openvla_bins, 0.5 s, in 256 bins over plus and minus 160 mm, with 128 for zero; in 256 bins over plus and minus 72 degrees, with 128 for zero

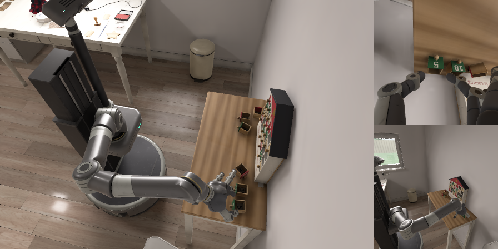R 189 318 977, 65 39 65, -3 -84 54, 50, tips 0 -38 175, 30 124 157, 0 36 178, -30 122 159. Base. Camera 1050, -1 -58 -81

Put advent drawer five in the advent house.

132 136 139 128 128 128 85 128 128 128 128 128 128 128 128 128 128 128 128 128 128 128
